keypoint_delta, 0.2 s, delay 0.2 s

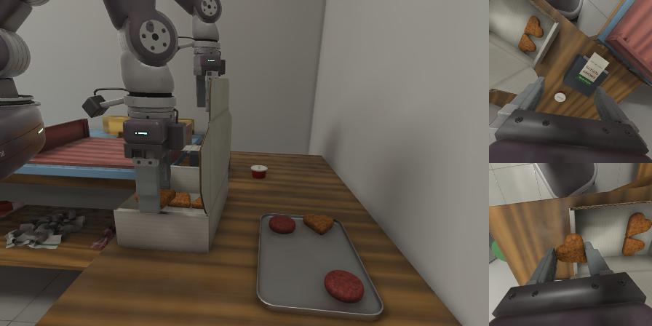R -131 181 383, -1 100 -1, -3 1 100, 54. L -98 73 723, 0 100 0, -36 0 93, 94. Base. Camera 284, 1 30 95, 100 -4 0

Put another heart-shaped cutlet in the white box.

R490502563488500506503499497 L500500500 B500500500
